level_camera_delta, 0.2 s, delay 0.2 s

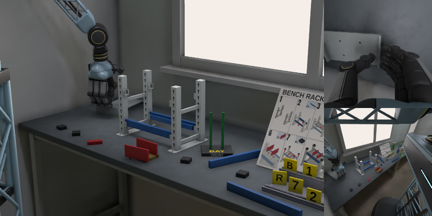R -238 539 2031, 7 99 11, -49 13 -86, 14, tips 0 -20 176, 30 18 178, 0 18 178, -30 18 178. Camera 604, 0 27 96, 100 1 0

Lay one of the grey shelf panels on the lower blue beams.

R500521499500500500491t500504500i500496500m500496500r500496500
